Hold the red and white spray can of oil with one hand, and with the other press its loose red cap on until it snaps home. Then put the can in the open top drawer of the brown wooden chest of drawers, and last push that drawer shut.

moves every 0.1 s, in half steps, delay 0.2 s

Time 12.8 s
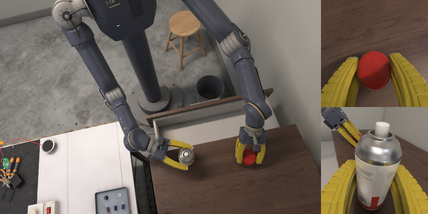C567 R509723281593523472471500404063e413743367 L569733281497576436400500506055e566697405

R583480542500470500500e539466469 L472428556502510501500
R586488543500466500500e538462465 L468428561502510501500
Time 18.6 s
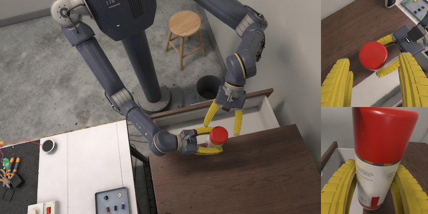C567 R537718298596527508509500400063e427729355 L537689306479575438406501533088e580682412

R461504533495496537500 L491552592499506504500
R459504532495496537500e447468445 L489558591497506503500
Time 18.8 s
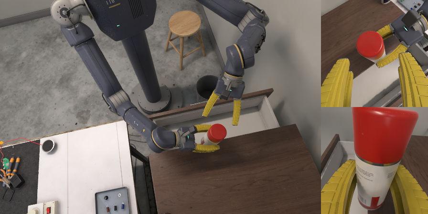C567 R532719302591541508509499400063e421729351 L537693318477575438407501535088e585687424

R457506531495496537500e444458436 L489560591497506501500
R458508530495496538500e449448435 L489560591497506501500
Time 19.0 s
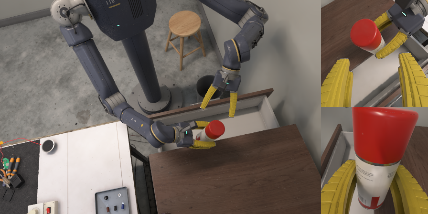C567 R528719305585553508510498401063e416726346 L536699327475573437407500537088e588692434

R460510530497496539500e459440437 L489560590
R461514531497498539500e466436439 L489560590499506504500
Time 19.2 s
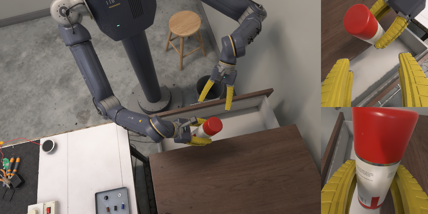C567 R524720308577564507511498401063e410721340 L535705337474573437408500539088e589697443

R461518526495498537500e473432444 L487560589497506503500
R463524525495498537500e482430449 L488562587497506501500
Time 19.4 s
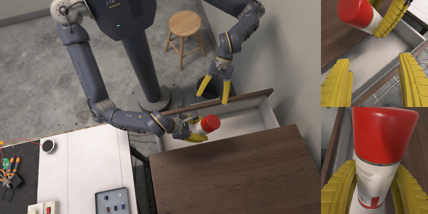C567 R521721311570572507512498401063e408718337 L534710344473572436408500540088e590699449

R466528524497496539500e493428455 L489564585497506501500
R469534523497496539500e505430462 L491570580497506503500
